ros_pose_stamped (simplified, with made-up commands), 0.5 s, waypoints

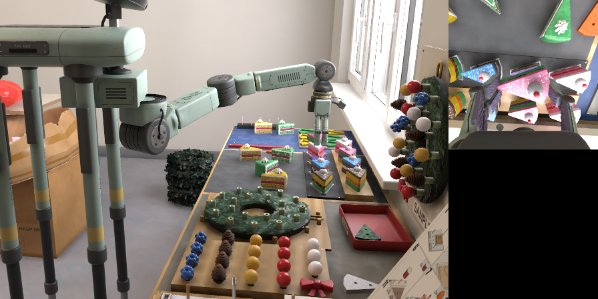R 809 295 115, -1 -1 -100, 10 99 -1, 83. Base. Camera 412 -1306 553, 3 96 -29, 100 -3 1
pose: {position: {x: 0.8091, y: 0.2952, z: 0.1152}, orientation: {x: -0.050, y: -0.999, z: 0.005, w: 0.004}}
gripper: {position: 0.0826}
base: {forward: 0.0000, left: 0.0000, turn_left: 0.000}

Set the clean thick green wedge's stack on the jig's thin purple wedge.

pose: {position: {x: 0.8208, y: 0.3002, z: 0.0976}, orientation: {x: -0.076, y: -0.997, z: 0.001, w: 0.000}}
gripper: {position: 0.0768}
